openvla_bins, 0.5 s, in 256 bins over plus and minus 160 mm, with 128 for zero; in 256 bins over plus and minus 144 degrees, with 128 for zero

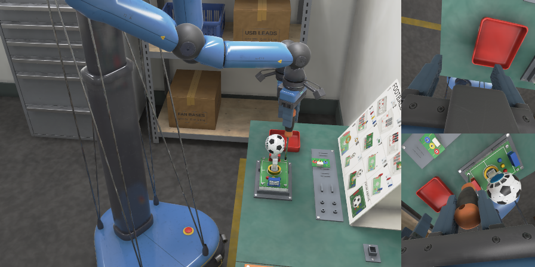R 281 -43 1448, 2 80 60, -56 51 -66, 33. L 295 -95 1668, 3 80 60, -14 60 -79, 82. Base. Camera 1045, -3 -80 -60

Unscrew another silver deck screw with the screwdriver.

128 121 123 129 146 142 0 128 128 128 128 128 128 224 128 128 128
